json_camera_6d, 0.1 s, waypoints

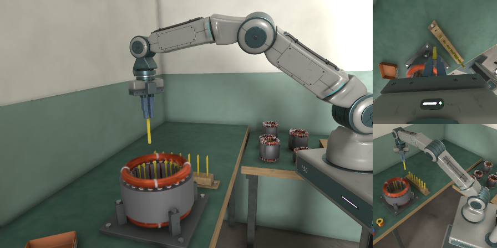R -132 -32 863, 3 96 26, 82 -18 55, 9. Base. Camera 459, -4 -96 -27
{"arm": {"position": [-0.132, -0.032, 0.863], "rotation": [-0.576, -0.197, 0.793, 0.817, -0.175, 0.549], "gripper": 0.009}, "base": [0.000, 0.000, 0.000]}

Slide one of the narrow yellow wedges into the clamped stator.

{"arm": {"position": [-0.118, -0.035, 0.821], "rotation": [-0.365, -0.228, 0.903, 0.930, -0.124, 0.345], "gripper": 0.000}, "base": [0.000, 0.000, 0.000]}
